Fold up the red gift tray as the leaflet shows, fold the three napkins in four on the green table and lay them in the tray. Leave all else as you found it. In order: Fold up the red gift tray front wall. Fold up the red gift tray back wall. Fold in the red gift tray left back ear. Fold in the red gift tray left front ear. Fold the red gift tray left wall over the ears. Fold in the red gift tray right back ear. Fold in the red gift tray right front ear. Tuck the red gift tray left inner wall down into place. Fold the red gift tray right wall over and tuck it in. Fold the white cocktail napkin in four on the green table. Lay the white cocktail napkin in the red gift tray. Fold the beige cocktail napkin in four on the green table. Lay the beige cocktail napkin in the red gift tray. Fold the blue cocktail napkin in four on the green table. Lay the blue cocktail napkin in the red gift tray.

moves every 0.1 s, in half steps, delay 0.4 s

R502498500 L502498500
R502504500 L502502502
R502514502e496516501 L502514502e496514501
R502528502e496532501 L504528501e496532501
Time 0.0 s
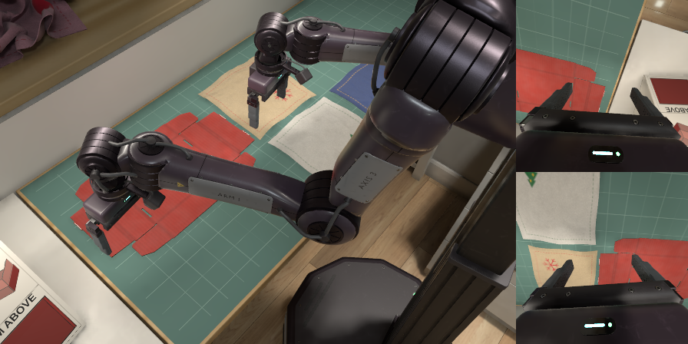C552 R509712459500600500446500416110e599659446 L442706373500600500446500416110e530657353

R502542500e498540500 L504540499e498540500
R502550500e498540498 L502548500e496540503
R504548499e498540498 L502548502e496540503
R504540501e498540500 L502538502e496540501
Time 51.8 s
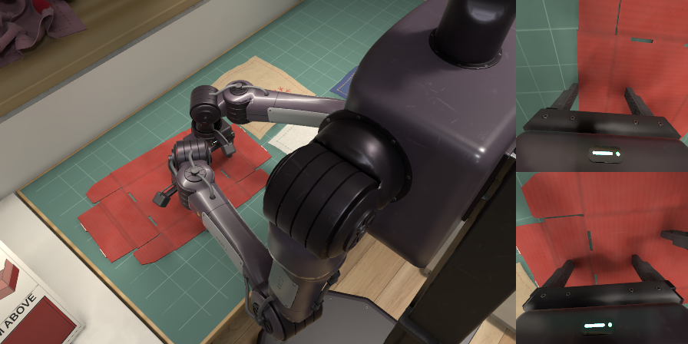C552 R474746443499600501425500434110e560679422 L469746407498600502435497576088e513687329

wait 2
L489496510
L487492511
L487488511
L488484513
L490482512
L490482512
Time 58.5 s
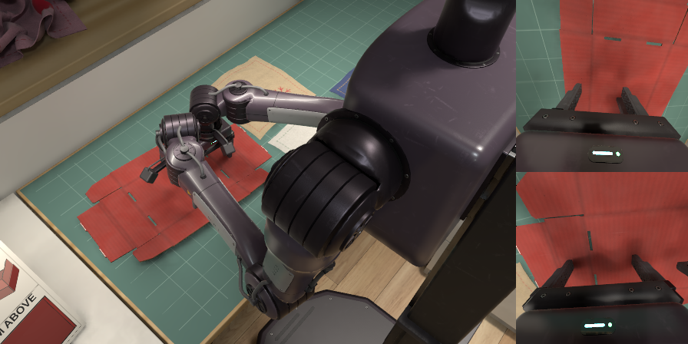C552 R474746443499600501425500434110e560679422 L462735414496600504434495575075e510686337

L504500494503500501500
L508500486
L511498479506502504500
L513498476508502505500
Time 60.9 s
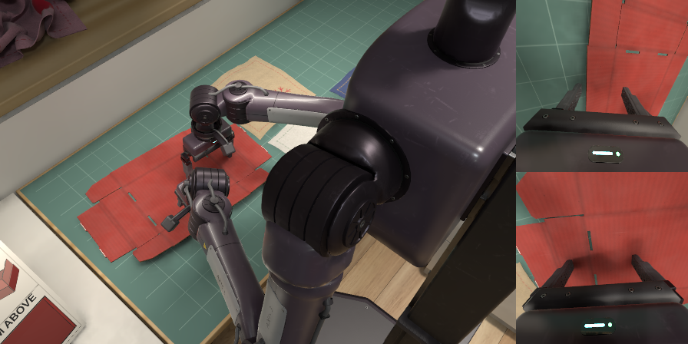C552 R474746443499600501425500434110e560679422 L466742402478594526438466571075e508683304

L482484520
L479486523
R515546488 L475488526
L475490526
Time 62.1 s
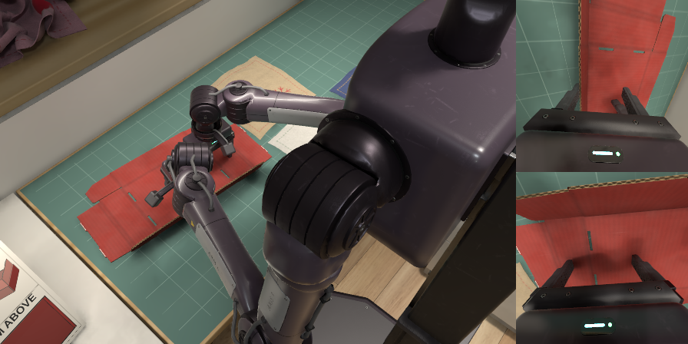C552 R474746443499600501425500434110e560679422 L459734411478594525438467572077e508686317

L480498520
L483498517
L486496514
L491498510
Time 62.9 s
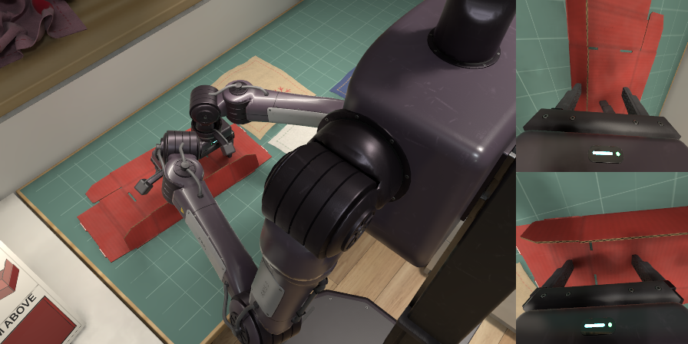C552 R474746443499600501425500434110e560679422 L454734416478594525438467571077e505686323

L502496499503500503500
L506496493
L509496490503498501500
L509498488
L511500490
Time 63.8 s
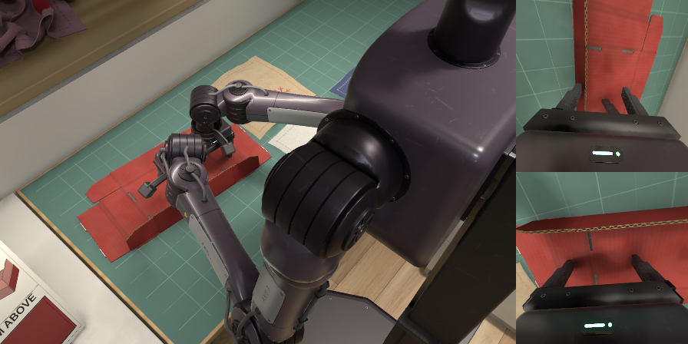C552 R474746443499600501425500434110e560679422 L456732414477594526438465570076e506686318

hold
hold
hold
hold
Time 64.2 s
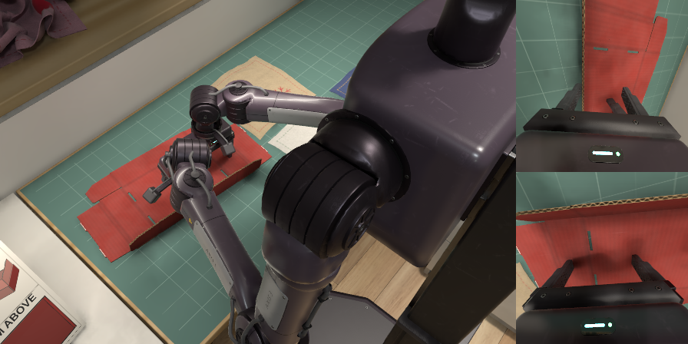C552 R474746443499600501425500434110e560679422 L458732411477594526438465570076e507686316

L496500506
L493498509
L490498512
L487498516498502501500
L485500516
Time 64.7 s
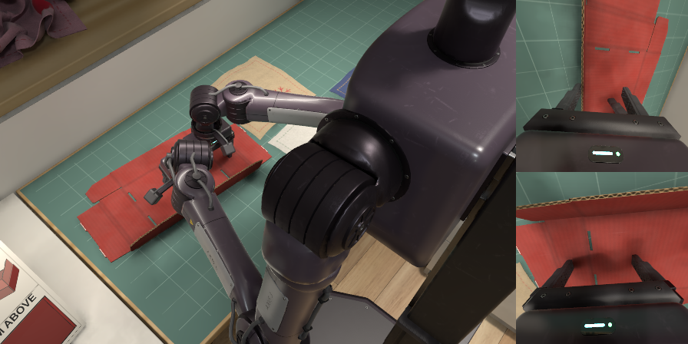C552 R474746443499600501425500434110e560679422 L459732411477594526438465570076e507686316

L483502517
L485504516
L485508516
L485510516
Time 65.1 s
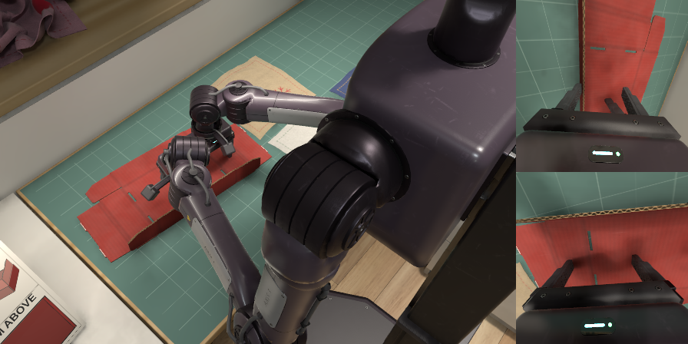C552 R474746443499600501425500434110e560679422 L456732413477594526439465571076e506686319

L484512514
L486514514
L486516514
L489516510
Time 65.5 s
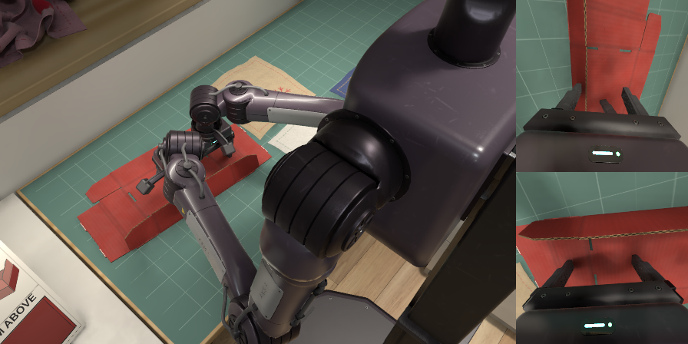C552 R474746443499600501425500434110e560679422 L454733417477594526439466571076e503686323

L492514507
hold
L493510505
hold
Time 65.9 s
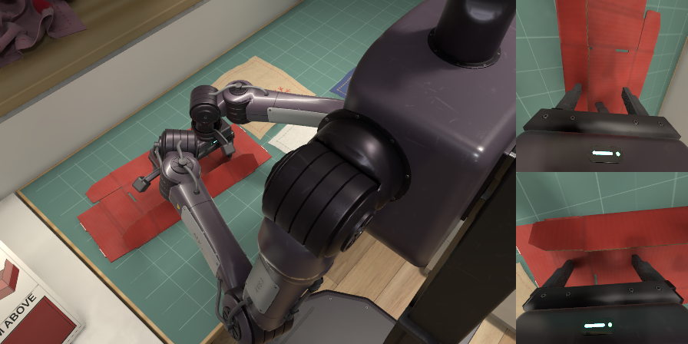C552 R474746443499600501425500434110e560679422 L451736419477594525439466571077e501685325

hold
L495508504503498501500
hold
L495508504
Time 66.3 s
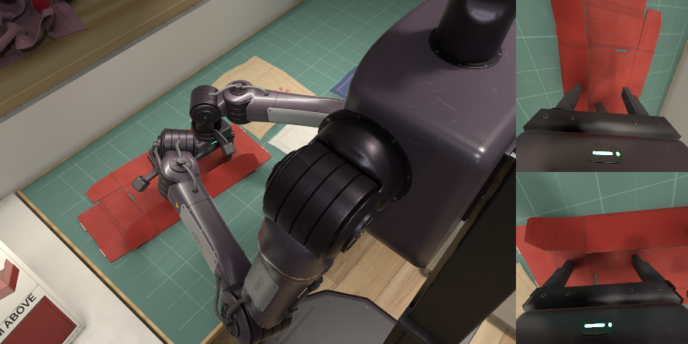C552 R474746443499600501425500434110e560679422 L451736420478594525439466572076e501685326

hold
hold
hold
hold
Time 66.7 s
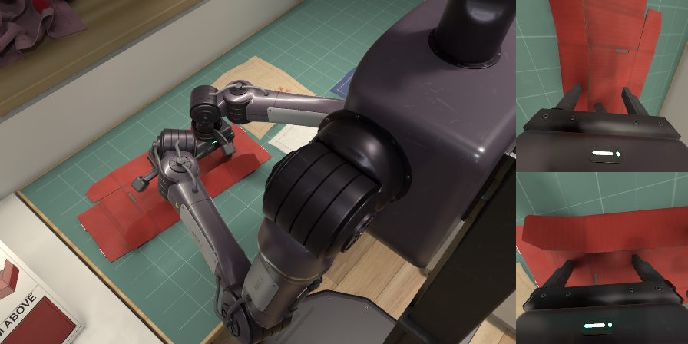C552 R474746443499600501425500434110e560679422 L451736420478594525438467571076e501685326

L498502501
L499498498
L504494492
L508490486503500501500
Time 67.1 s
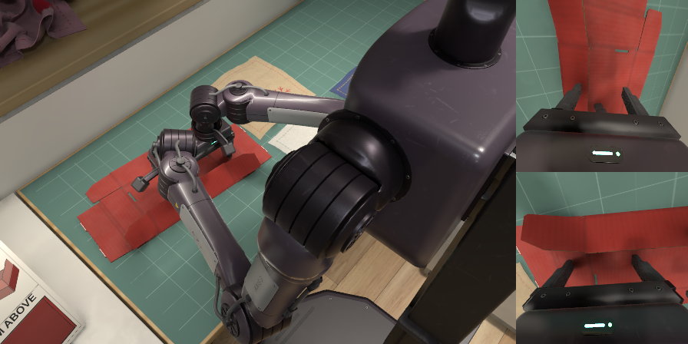C552 R474746443499600501425500434110e560679422 L451736420478594525438466571076e501685326

L511490483
L513492483
L515496482
L515498482
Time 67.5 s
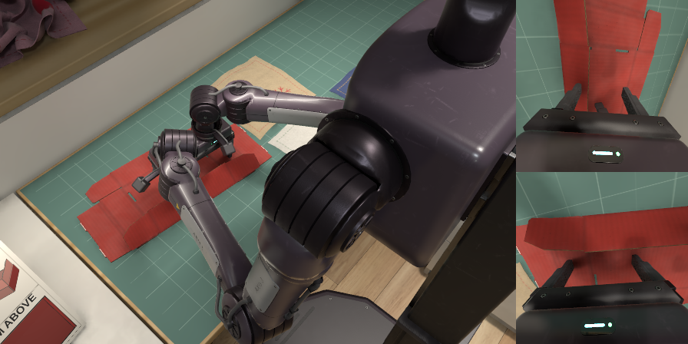C552 R474746443499600501425500434110e560679422 L452735418477594526438466571076e503686324

L515502482
L515502482
L512504485
L507504491
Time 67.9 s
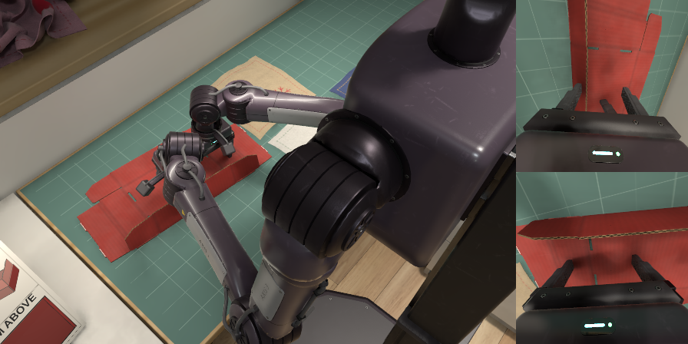C552 R474746443499600501425500434110e560679422 L455733415477594526438465571075e505686320

L505504496
hold
hold
hold
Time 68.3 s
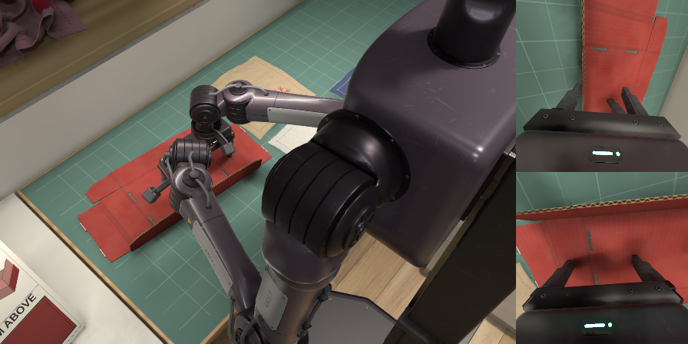C552 R474746443499600501425500434110e560679422 L458733411477594526438465571075e507686316

hold
hold
L496502501
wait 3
L503500497497500499500
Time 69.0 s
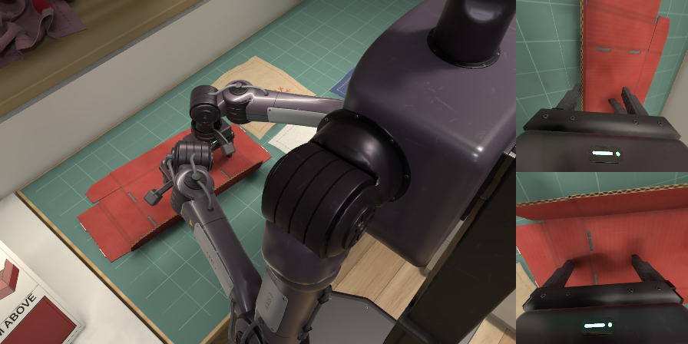C552 R474746443499600501425500434110e560679422 L459733410477594526438465571076e507686315

L508498493494500496500
L511498490493500494500
L514498486491500493500
L515498484488500491500
L515498484490500491500
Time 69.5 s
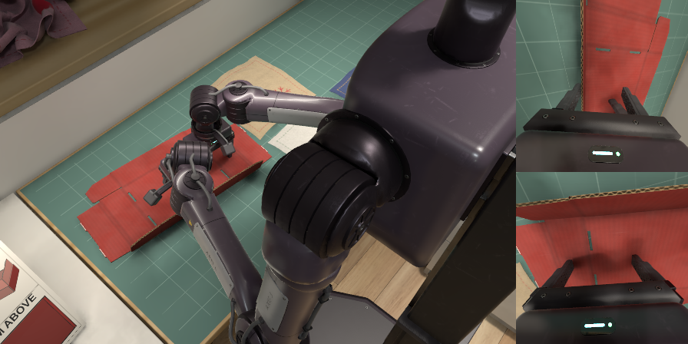C552 R474746443499600501425500434110e560679422 L459733410478594525438467571075e509686316

L512498485493500494500
L507500491495500498500
L503500497
L500500500499498498500
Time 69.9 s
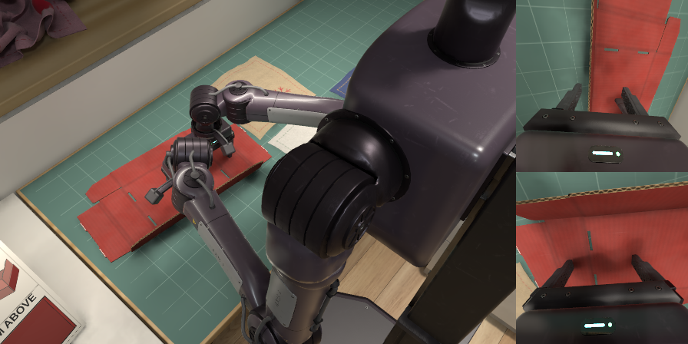C552 R474746443499600501425500434110e560679422 L462732407484597519436475573075e515687320

hold
hold
L494492500497502497505
L484482502493502494513
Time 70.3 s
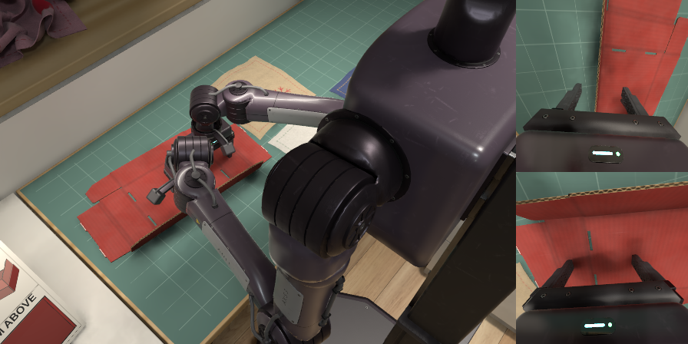C552 R474746443499600501425500434110e560679422 L464732405486598516436479574075e516687321

L474480510491500493500
L466486519488500491517
L456492531490500491500
L451498541491500493505
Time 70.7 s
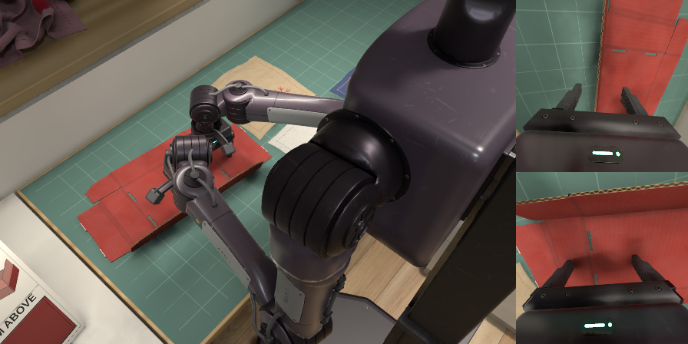C552 R474746443499600501425500434110e560679422 L463730405488598514436481574075e518687325

L452502550492500495500
L452504554493500494505
R515544488 L456508554493500494500
L461512557494500496504
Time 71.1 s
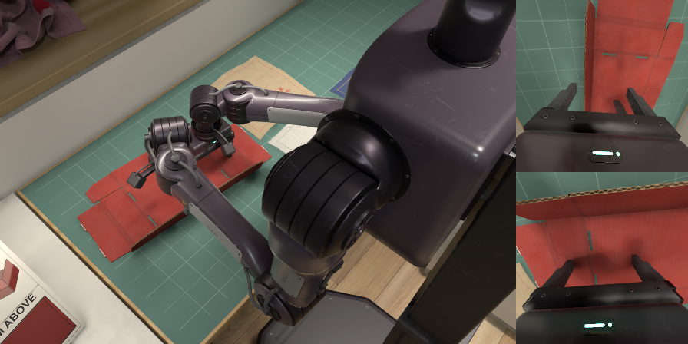C552 R474746443499600501425500434110e560679422 L455728410494600507435491575099e510685340

L467520561495500498500
L473528559496500495500
L479532553497500497500
L485532546497500497500
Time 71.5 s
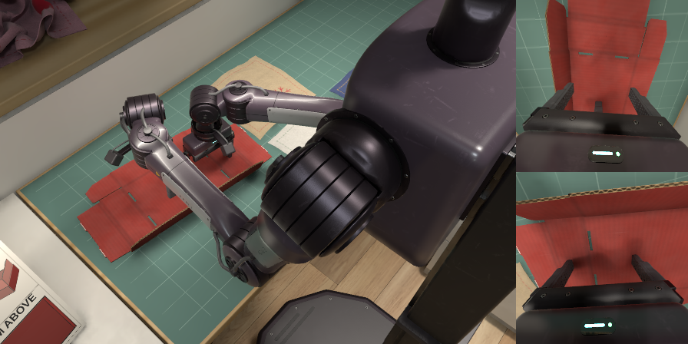C552 R474746443499600501425500434110e560679422 L446729420499600502434498575105e500681350

L488534538
L492536531499500498500
L496536518
L497530510500500500500
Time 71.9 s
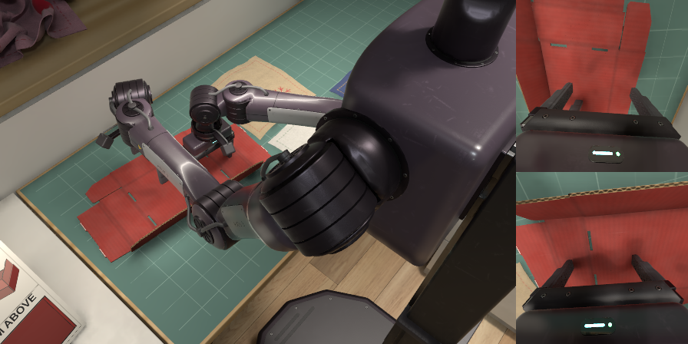C552 R474746443499600501425500434110e561679422 L439735435502600497435504576109e486669364

L499522503
L500512500
hold
hold
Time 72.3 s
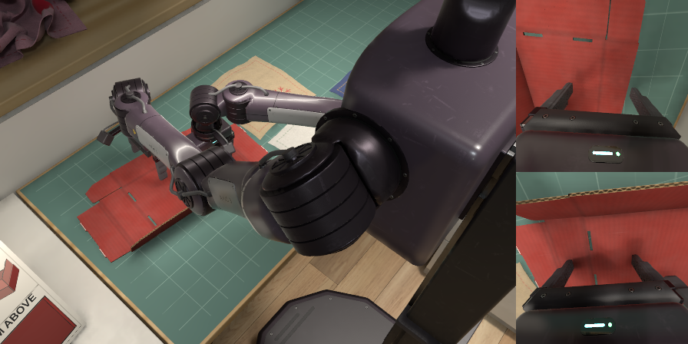C552 R474746443499600501425500434110e561679422 L437742440504600496435506575109e482662370

hold
hold
hold
L501500497
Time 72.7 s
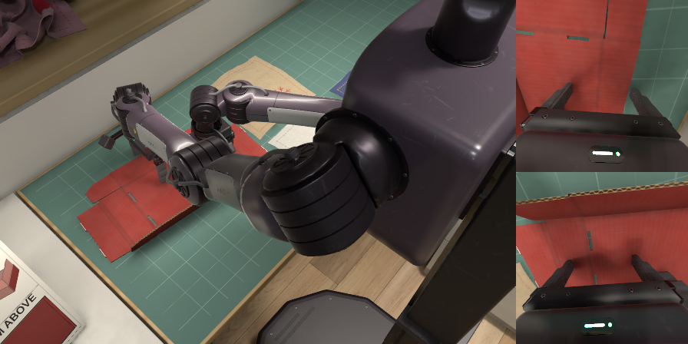C552 R474746443499600501425500434110e561679422 L437745441504600496435506575109e481659372

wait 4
L499502498
L500504500
L500504500
L500504500
L499504498
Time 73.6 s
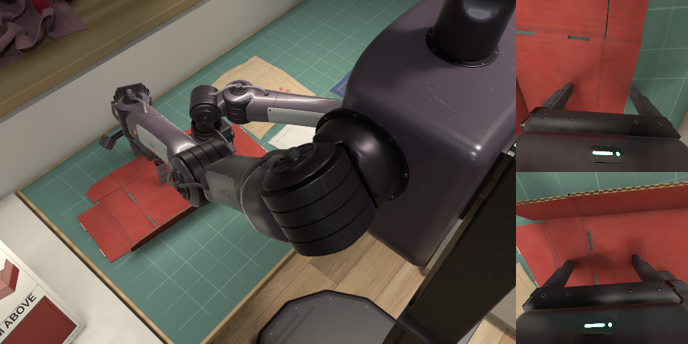C552 R474746443499600501425500434110e561679422 L438745440504600496435506575109e481660371

L500504500
hold
L499500498
hold
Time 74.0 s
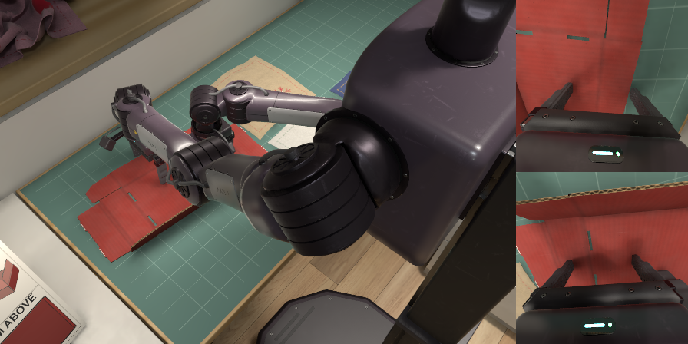C552 R474746443499600501425500434110e561679422 L437746440504600496435506575109e481659372

hold
L502500499
hold
hold
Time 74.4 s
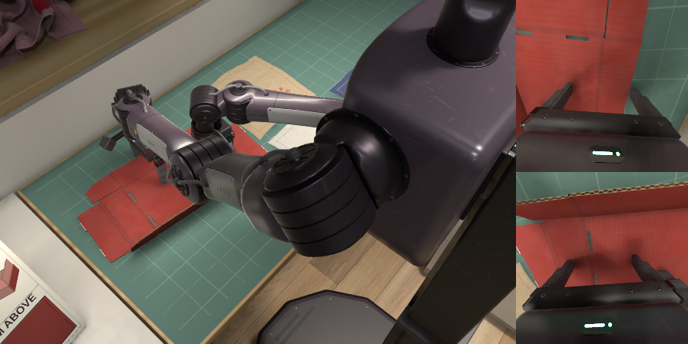C552 R474746443499600501425500434110e561679422 L437746440503600496435505575109e480659372

L501502497500500500497
hold
hold
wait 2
L501502497499500498497
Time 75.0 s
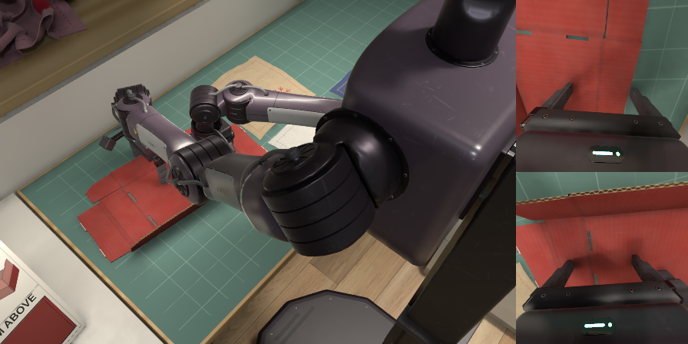C552 R474746443499600501425500434110e561679422 L437746441503600496435505575109e481660372

hold
L501502497498500501497
hold
L503502497499500498497
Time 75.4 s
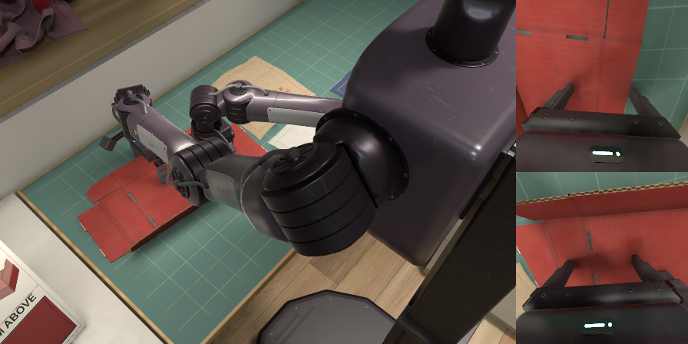C552 R474746443499600501425500434110e561679422 L437746441503600496435505575106e481660372

hold
L503502497497500499497
hold
L504502494499500498497
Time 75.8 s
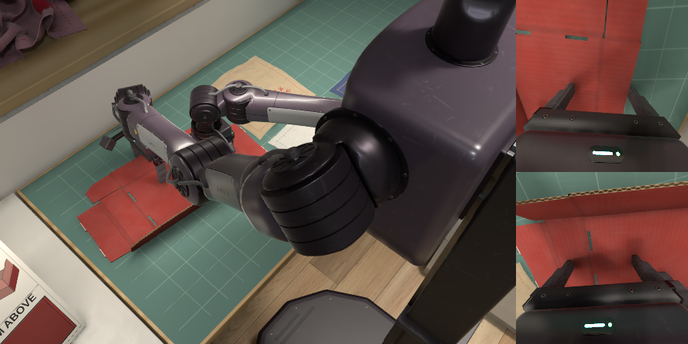C552 R474746443499600501425500434110e561679422 L437746441503600496434505575099e481659372

hold
L506502493497500499497
hold
L506502493499500496497
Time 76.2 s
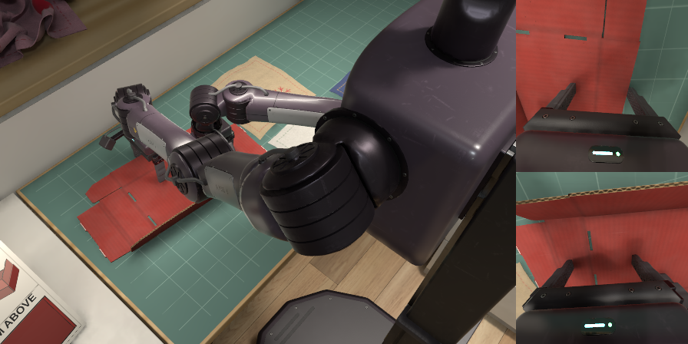C552 R474746443499600501425500434110e561679422 L437746441503600496434505575096e480659372

hold
L505502492497500499497
hold
L507504491497500499497
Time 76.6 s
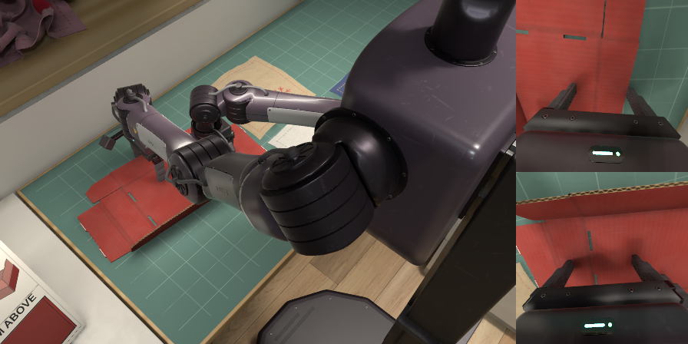C552 R474746442499600501425500434110e561679422 L437746441503600497434504575094e480659372

hold
L507504491497500497497
hold
L507502491497500497497
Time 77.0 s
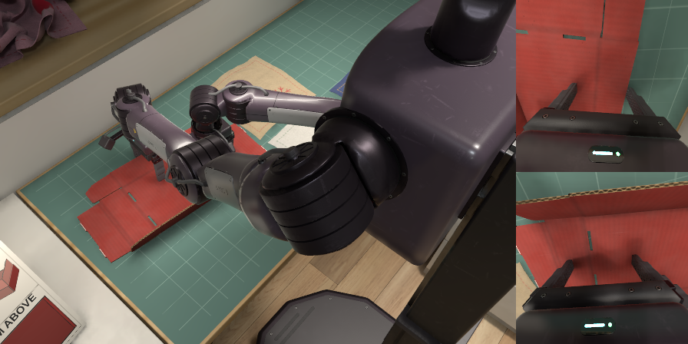C552 R474746442499600501425500434110e561679422 L437746441503600497434504575092e481659372

hold
L507504491497500497497
hold
L509504490497500497497
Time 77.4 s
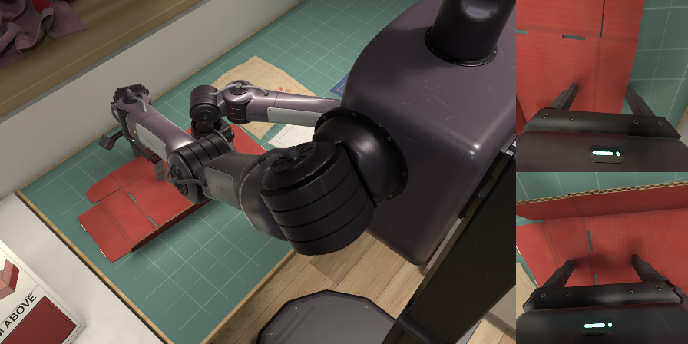C552 R474746442499600501425500434110e561679422 L437746441503600497434504575091e480659372

hold
L509504490497502499497
hold
L509504490497500497497
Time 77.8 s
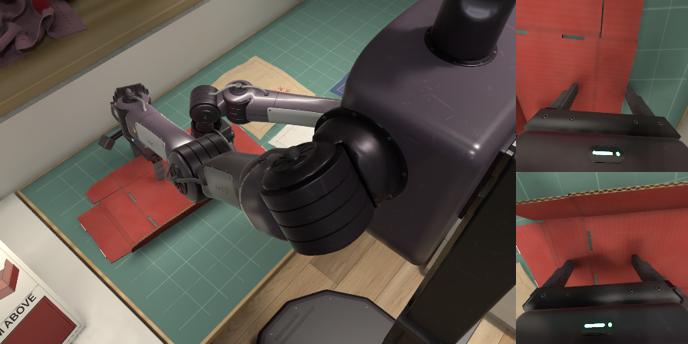C552 R474746442499600501425500434110e561679422 L436746441503600497434504575089e480659373

hold
L510504492497500497497
hold
L509504490497502497497
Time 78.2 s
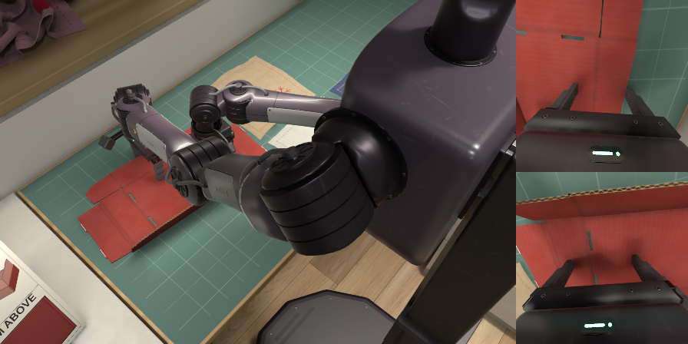C552 R474746442499600501425500434110e561679422 L436746441502600497434504575089e481659372

hold
L509502490497500497497
hold
L509504490497500497497
hold
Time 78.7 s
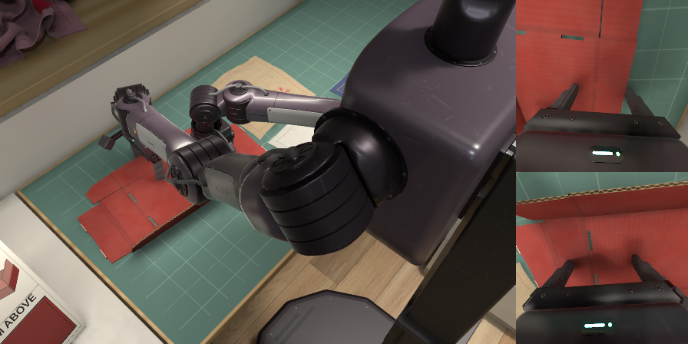C552 R474746442499600501425500434110e561679422 L436746441502600497434504575088e480659372

R514542491 L509504490497502497497
hold
L509504490496500495497
hold
L510504492497500497497
hold
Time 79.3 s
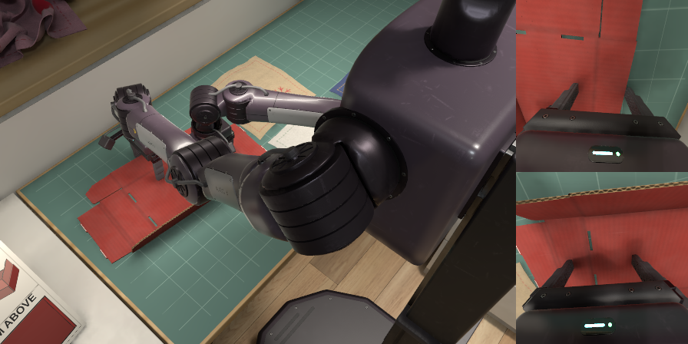C552 R474746442499600501425500434110e561679422 L436746441502600497434503575087e481659372

L511504490497502497497
hold
L511504490497500497497
hold
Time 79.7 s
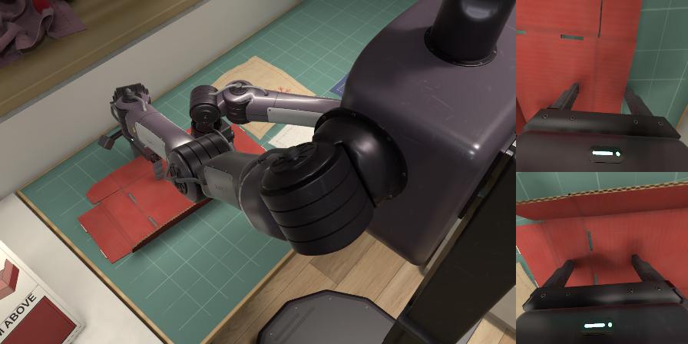C552 R474746442499600501425500434110e561679422 L436746442502600497434504575086e480658373

L511504490497502497497
L511504490497502497497
hold
hold
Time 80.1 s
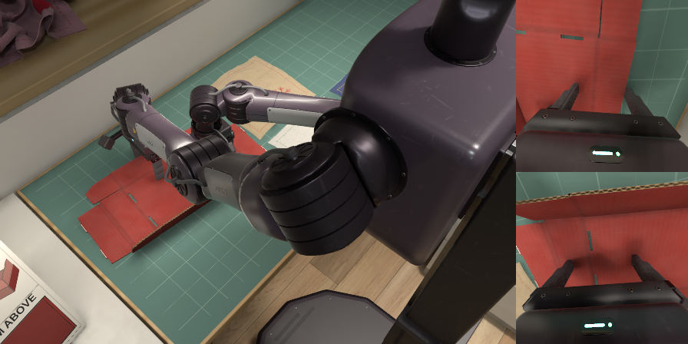C552 R474746442499600501425500434110e561679422 L436746441502600497434504575086e480659372

hold
L512504491497500497497
L512504491497500497497
L512504491496502495497
hold
L512504491497502497497
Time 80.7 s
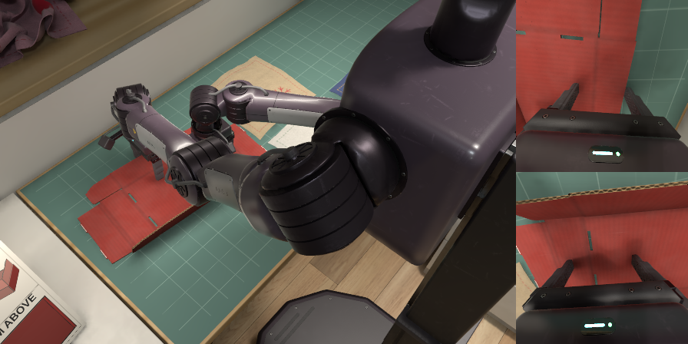C552 R474746442499600501425500434110e561679422 L436746441502600497434503575086e481659372

L512504491497502497497
L512504491497502497497
L512504491497500497497
L512504491497500497497
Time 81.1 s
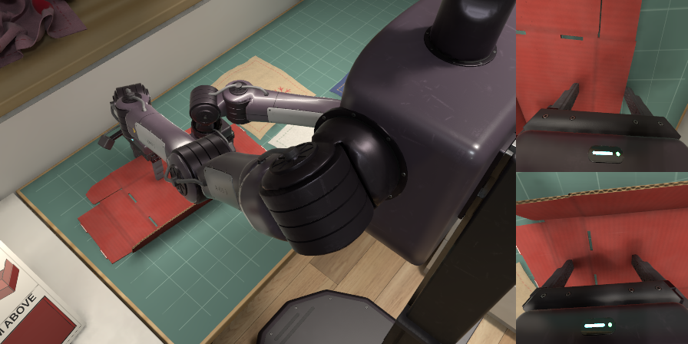C552 R474746442499600501425500434110e561679422 L436746441502600497434504575085e480659372

hold
L511504490496502495497
L511504490496502495497
L512504491497502497497
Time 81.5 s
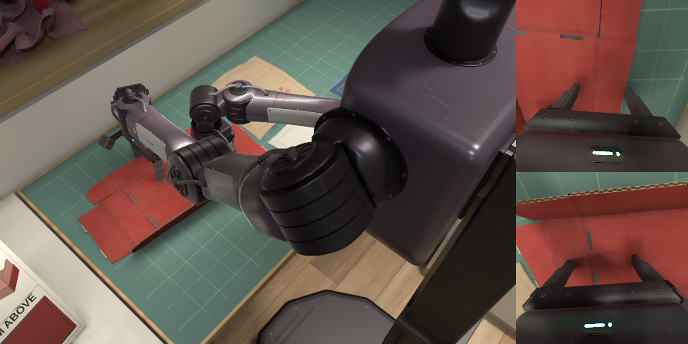C552 R474746442499600501425500434110e561679422 L436746442502600497434503575085e480659372

L512504491497502497497
L512504491497500497497
L512504491497500497497
L511504490497502497497
hold
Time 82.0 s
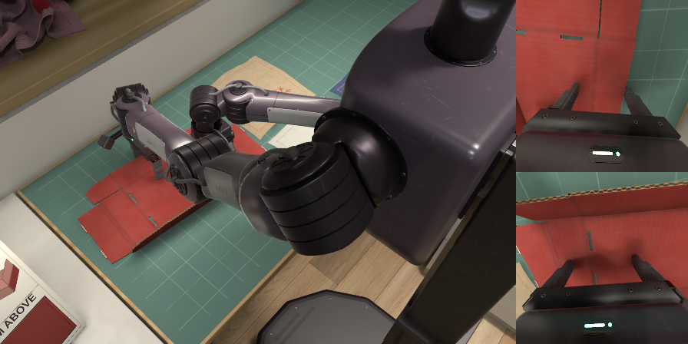C552 R474746442499600501425500434110e561679422 L436746441502600497434504575085e480659372

hold
hold
hold
hold
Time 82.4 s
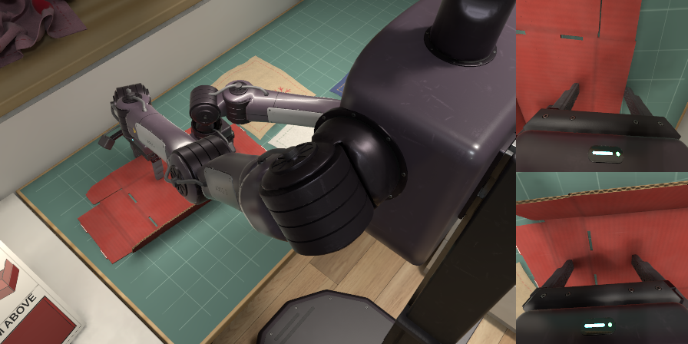C552 R474746442499600501425500434110e561679422 L436746441502600497434504575085e480659372

hold
L512504491496500495497
hold
L512504491499502496497
L511506490499502496497
hold
L512504491496502495497
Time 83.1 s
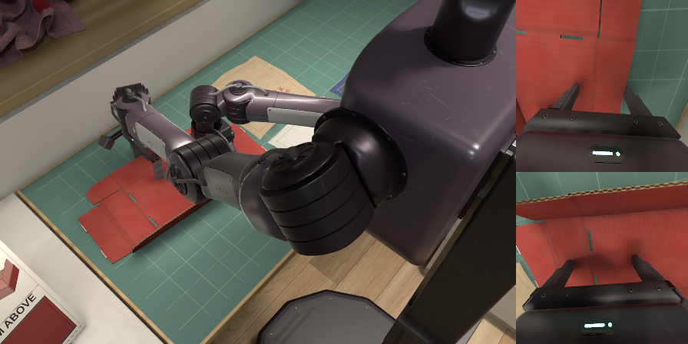C552 R474746442499600501425500434110e561679422 L436746442502600497434504575084e480659372

L512504491497502497497
L512504491497500497497
L512504491496500495497
hold
